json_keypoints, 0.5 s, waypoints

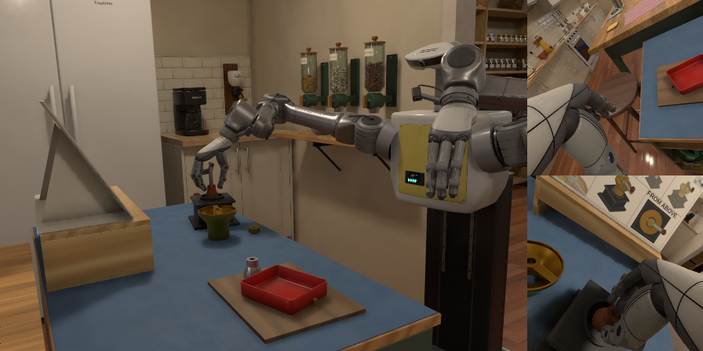R 595 -441 115, 0 0 -100, 93 -38 0, 33, tips 15 26 134, 25 75 136, 7 75 135, -11 43 71. L 559 272 212, 0 0 -100, -94 -35 0, 104, tips 9 10 133, 25 -112 135, 6 -113 135, -11 -113 131. Base. Camera 1326 688 390, -63 -76 -18, -77 64 -4
{"right": {"points": [594.7, -441.4, 235.4, 570.1, -431.4, 115.4, 619.0, -451.5, 115.4], "thumb": [14.6, 26.0, 133.9], "index": [25.4, 75.1, 135.6], "middle": [6.9, 75.2, 135.1], "ring": [-11.0, 43.3, 71.0]}, "left": {"points": [559.5, 271.9, 331.6, 501.4, 250.2, 211.7, 617.3, 293.7, 211.5], "thumb": [8.8, 9.9, 133.1], "index": [24.9, -112.4, 134.9], "middle": [6.5, -112.6, 135.3], "ring": [-11.3, -113.2, 131.3]}, "base": [0.0, 0.0, 0.000]}

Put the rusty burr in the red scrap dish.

{"right": {"points": [594.8, -441.6, 235.1, 578.1, -434.9, 115.2, 611.2, -448.5, 115.1], "thumb": [15.4, 34.4, 134.0], "index": [25.4, 65.8, 135.7], "middle": [6.9, 64.7, 135.3], "ring": [-11.0, 43.3, 71.1]}, "left": {"points": [559.8, 271.9, 331.5, 501.7, 250.2, 211.6, 617.5, 293.6, 211.4]}}
